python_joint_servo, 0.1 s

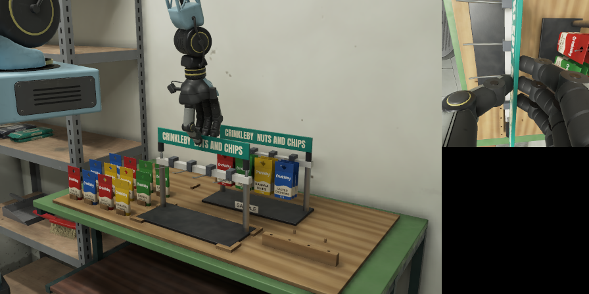R joints -21 40 -6 124 25 10 -23, 597 152 283, 12 4 -99, 96 27 12, 0, tips 0 -13 176, 30 10 178, 0 10 178, -30 10 178. Torso joints 872. Camera -186 -925 614, 60 75 -26, 78 -62 0
arm.servo_j([-0.360, 0.699, -0.103, 2.160, 0.430, 0.177, -0.408])
arm.gripper.move(0.000)
arm.move_thumb(0.000, -0.013, 0.176)
arm.move_index(0.030, 0.010, 0.178)
arm.move_middle(0.000, 0.010, 0.178)
arm.move_ring(-0.030, 0.010, 0.178)
torso.move(0.872)

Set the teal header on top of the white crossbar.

arm.servo_j([-0.358, 0.704, -0.101, 2.158, 0.430, 0.174, -0.408])
arm.move_thumb(0.000, 0.006, 0.166)
arm.move_index(0.030, 0.000, 0.174)
arm.move_middle(0.000, -0.001, 0.174)
arm.move_ring(-0.030, 0.001, 0.174)
